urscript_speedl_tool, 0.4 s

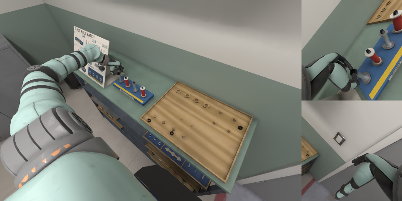R 506 74 -24, 0 100 0, 64 0 76, 81, tips 13 -10 103, 18 89 104, 3 90 105. L -234 492 632, 0 100 0, -79 0 -61, 6, tips 15 -26 90, 15 -51 91, 6 -38 53. Base. Head 40 47. Camera 581, -4 77 63, 100 6 0

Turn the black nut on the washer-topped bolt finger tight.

speedl(in_tool([0.000, 0.000, 0.000, 0.00, 0.00, 0.00]), a=5) # right
rq_move(0) # right
set_thumb([0.000, 0.000, 0.000]) # right
set_index([0.000, 0.000, 0.000]) # right
set_middle([0.000, 0.000, 0.000]) # right
speedl(in_tool([0.002, 0.001, -0.001, 0.00, 0.00, 0.00]), a=5) # left
rq_move(222) # left
set_thumb([-0.002, 0.026, 0.007]) # left
set_index([-0.002, -0.022, 0.009]) # left
set_middle([0.000, 0.000, 0.000]) # left
set_base([0.000, 0.000, 0.000])
set_head([0.00, 0.00])
